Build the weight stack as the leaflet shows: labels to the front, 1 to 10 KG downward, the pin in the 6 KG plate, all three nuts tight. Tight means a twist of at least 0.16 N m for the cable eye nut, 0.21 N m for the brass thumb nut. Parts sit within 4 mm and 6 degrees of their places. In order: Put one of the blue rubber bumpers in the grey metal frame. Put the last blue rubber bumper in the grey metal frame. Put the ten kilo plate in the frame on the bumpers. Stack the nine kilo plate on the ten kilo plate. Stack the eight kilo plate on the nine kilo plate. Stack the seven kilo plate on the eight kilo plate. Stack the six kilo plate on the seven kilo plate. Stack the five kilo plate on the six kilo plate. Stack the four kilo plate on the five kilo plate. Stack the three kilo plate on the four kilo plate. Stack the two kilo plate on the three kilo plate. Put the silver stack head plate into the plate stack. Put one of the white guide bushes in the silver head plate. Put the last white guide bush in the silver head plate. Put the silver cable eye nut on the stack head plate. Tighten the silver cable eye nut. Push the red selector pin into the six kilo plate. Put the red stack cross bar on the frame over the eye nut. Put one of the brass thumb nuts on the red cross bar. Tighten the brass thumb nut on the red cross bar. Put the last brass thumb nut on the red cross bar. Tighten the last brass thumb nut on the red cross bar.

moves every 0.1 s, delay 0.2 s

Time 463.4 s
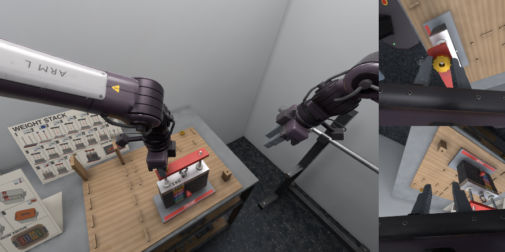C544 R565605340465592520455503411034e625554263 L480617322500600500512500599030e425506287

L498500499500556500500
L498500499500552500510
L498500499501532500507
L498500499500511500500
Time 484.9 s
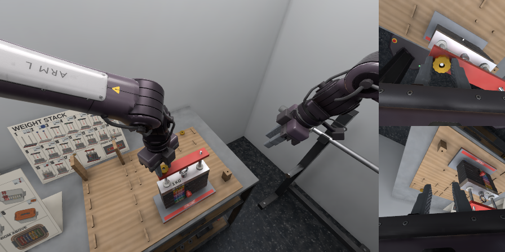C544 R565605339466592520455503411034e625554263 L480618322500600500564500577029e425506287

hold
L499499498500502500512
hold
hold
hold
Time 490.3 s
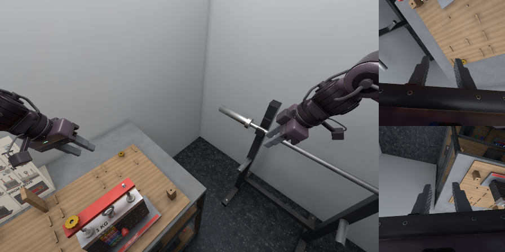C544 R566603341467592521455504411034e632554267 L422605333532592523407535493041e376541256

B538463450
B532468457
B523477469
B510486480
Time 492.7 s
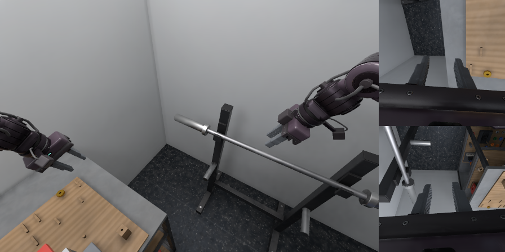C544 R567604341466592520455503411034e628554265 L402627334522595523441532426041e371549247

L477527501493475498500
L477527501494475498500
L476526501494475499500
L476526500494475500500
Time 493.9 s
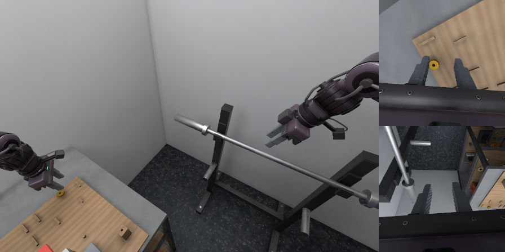C544 R567604341466592520455503411034e628554265 L370661334504599511546508412041e375555262

L478525499494476501500
L483520499495480501500
L488514500497486501500
L494507500499493500500
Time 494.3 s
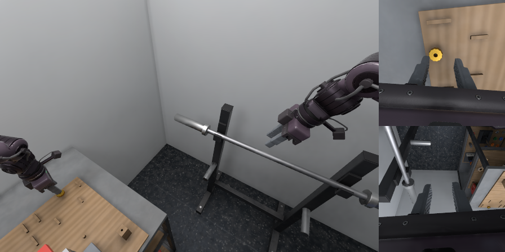C544 R567604341466592520455503411034e628554265 L358674334501600502579501438041e382565275

L500501499500498500500
L502499500
hold
hold
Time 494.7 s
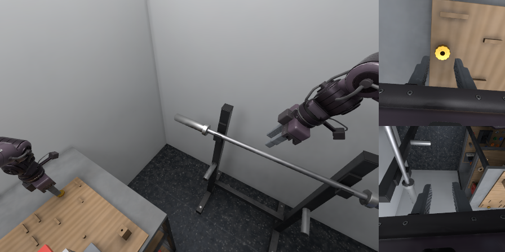C544 R567604341466592520455503411034e628554265 L355677334500600500584500446041e384567277

hold
hold
L502500500
L504500501
L504500502
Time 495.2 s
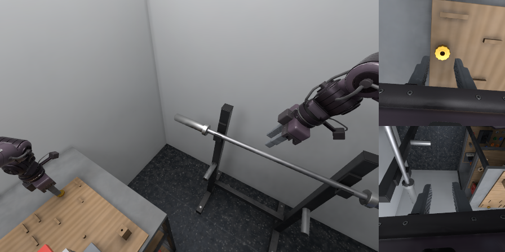C544 R567604341466592520455503411034e628554265 L355677334500600500584500446041e384567277

L503500501
hold
hold
L501509499
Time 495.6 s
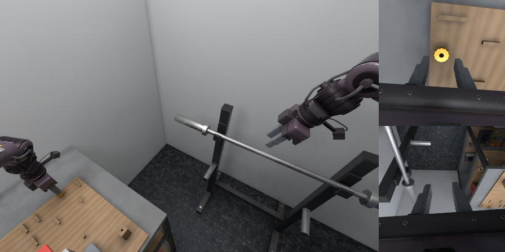C544 R567604341466592520455503411034e628554265 L356677335500600500584500446041e384567277

L500517499
L500517499
L501514500
L501512499
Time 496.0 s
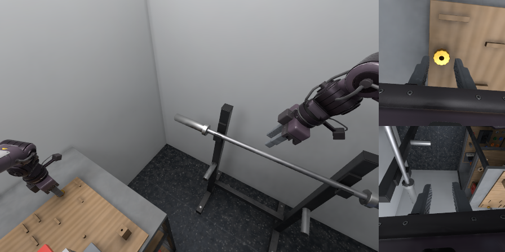C544 R567604341466592520455503411034e628554265 L356682334500600500584500446041e386570278

L502509499500500501460
L502505499500500501460
L501501500500500500460
hold
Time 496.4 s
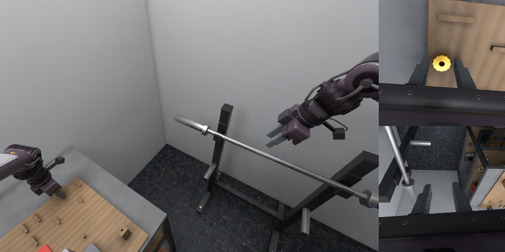C544 R567604341466592520455503411034e628554265 L356687334500600500584500446041e388574280

L502499499500500500469
hold
L502498499
L504489500
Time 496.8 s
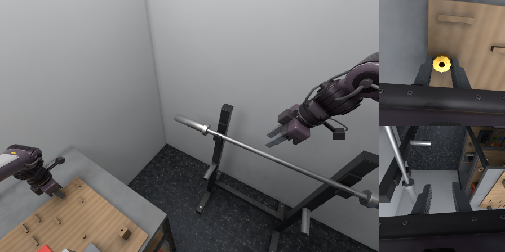C544 R567604341466592520455503411034e628554265 L356687334500600500584500446030e389574280

L509478499
L522470498
L535466497e483472482
L544464497e486476483
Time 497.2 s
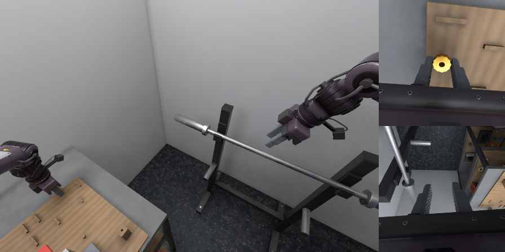C544 R567604341466592520455503411034e628554265 L361678334500600500584500446030e383567275

L547464497e489484484
L548465497e492486489
L548465497
L548465498
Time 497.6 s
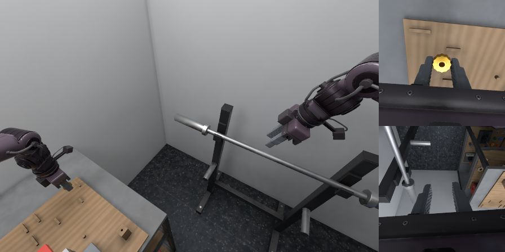C544 R567604341466592520455503411034e628554265 L380662333500600501584501446030e377557268

L548465498499499500500
L549465498
L548465498e505484508
L548465498e508475512
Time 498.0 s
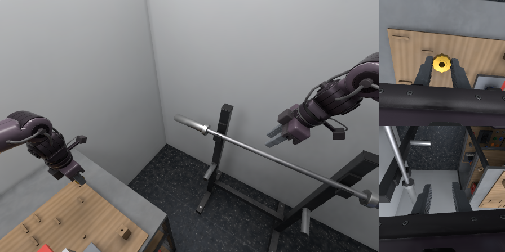C544 R567604341466592520455503411034e628554265 L401646331499600500585501447030e377553267

L548465498e510469512
L548465498e513468513
L548464498e515469513
L548464498e518469513
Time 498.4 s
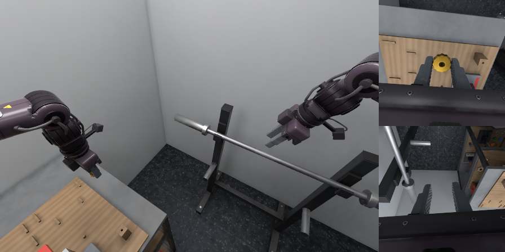C544 R567604341466592520455503411034e628554265 L422630329499600500585501447030e382540273

L547465498e521467511
L544468498e521471509
L539472499e520473506
L530479499e515480503
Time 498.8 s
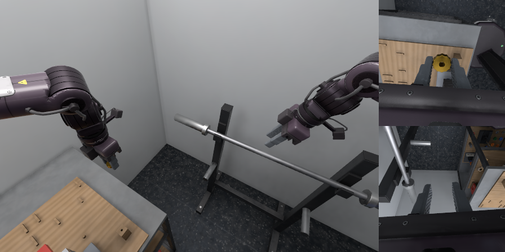C544 R567604341466592520455503411034e627554265 L442614328499600500585501447030e392525280

L520486500e508490501
L510494501e501497499
hold
hold
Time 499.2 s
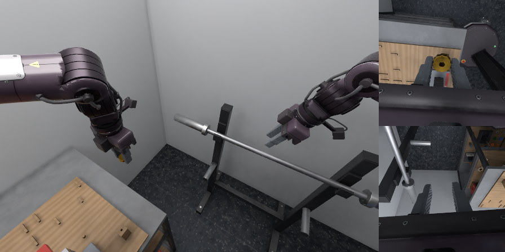C544 R567604341466592520455503411034e627554265 L451607327500600500585500447030e398519282

hold
hold
hold
hold
hold
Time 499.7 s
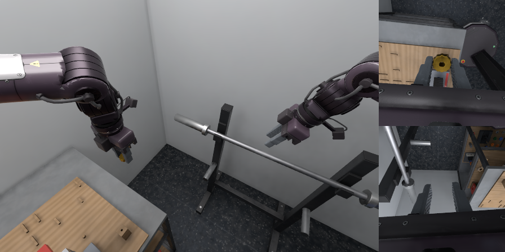C544 R567604341466592520455503411034e627554265 L451607327500600500585500447030e398519281

hold
B498501503
B492506516
L501500500 B484512534
B478517548
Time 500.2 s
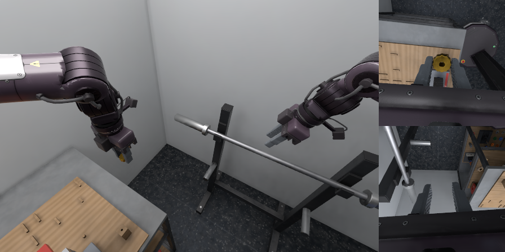C544 R567605341465592520455503411034e626554265 L451607327500600500585500447030e396519279

B476519557
B478519559
B482517551
B489512536
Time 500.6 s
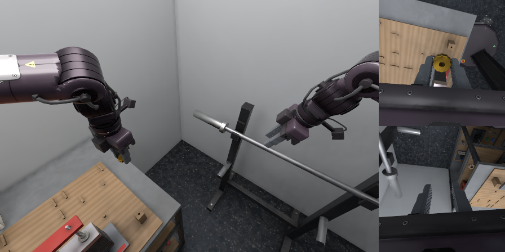C544 R565605339465592520456503410034e623554264 L449607326499600500585500447030e392519275

B496506517
B499504512
B495509524
B488517542
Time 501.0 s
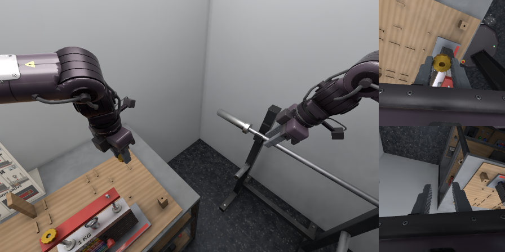C544 R566604341466592520455503411034e626554265 L450608327500600500585500447030e397519280

B483523554
B482525558
B483524556
B486520546
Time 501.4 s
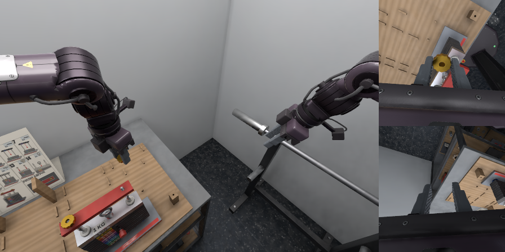C545 R564605339465592520455503410034e621554264 L448607325499600499585500447030e389519273

B490512530
B496504512
hold
hold
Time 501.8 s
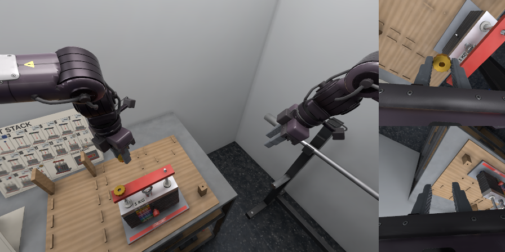C544 R566604340466592520455503411034e628554264 L451608326500600500585500447030e398519280

hold
hold
hold
hold
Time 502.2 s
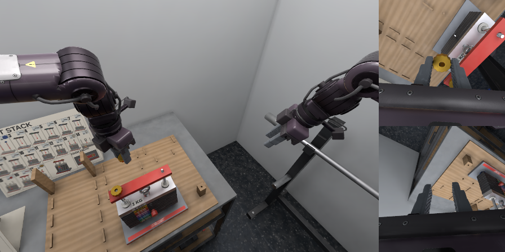C545 R565605340465592520455502411034e624554263 L449607326499600499585500447030e394519278

hold
hold
hold
L511501499
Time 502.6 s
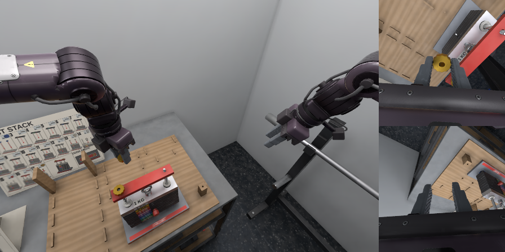C544 R565604340466592520455503411034e625554263 L449607326500600500585500447030e395519279

L524503499
L538505500
L549507502e534499526
L552507502e538500526
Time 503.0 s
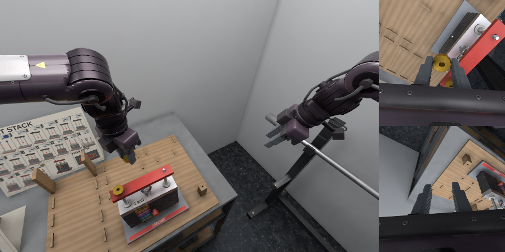C544 R565604340466592520455503411034e626554263 L457608326499600500585500447030e402519285

L549506501501500499500e537503522
L536505499e529504516
L522503499e519503510
L509501499
